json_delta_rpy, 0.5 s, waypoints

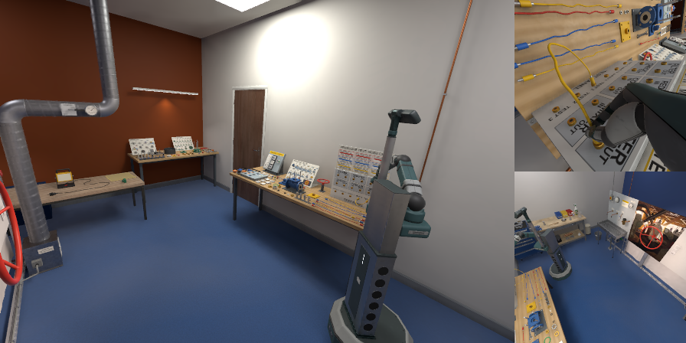R 218 703 1063, 63 20 -75, -66 64 -39, 0, tips 19 37 125, 17 54 126, 6 43 66. Base. Camera -862 -1254 1711, -3 96 -28, 100 5 5

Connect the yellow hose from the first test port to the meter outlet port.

{"arm": {"position": {"x": 9.6, "y": 7.8, "z": 0.4}, "rotation": {"roll": 0.8, "pitch": -0.2, "yaw": 0.0}, "thumb": {"thumb_x": -3.6, "thumb_y": 9.7, "thumb_z": -2.9}, "index": {"index_x": 1.0, "index_y": -10.4, "index_z": -3.5}, "middle": {"middle_x": 0.0, "middle_y": 1.2, "middle_z": 0.0}}, "base": {"forward": 0.1, "left": 0.0, "turn_left": 0.0}}
